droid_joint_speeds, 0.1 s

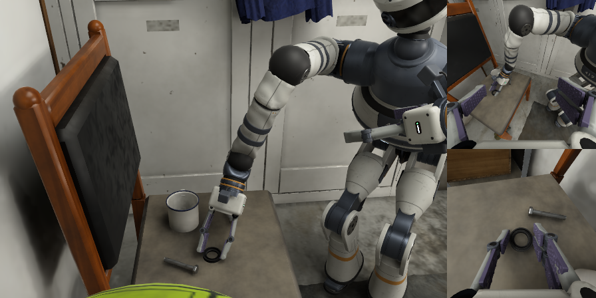R joints 141 -10 -19 103 150 -46 19, 558 -233 500, 65 15 -74, 36 -92 13, 44. L joints 129 41 106 84 146 80 -63, 441 48 872, -30 -82 -48, -94 35 -2, 120. Torso joints 241. Camera 1087 231 1187, -67 -55 -50, -63 78 0

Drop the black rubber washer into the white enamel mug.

[0.17, 0.00, 0.01, 0.12, -0.08, 0.02, 0.03, 0.71, 0.00, 0.00, 0.00, 0.01, 0.00, 0.00, 0.00, 0.00, 0.000]
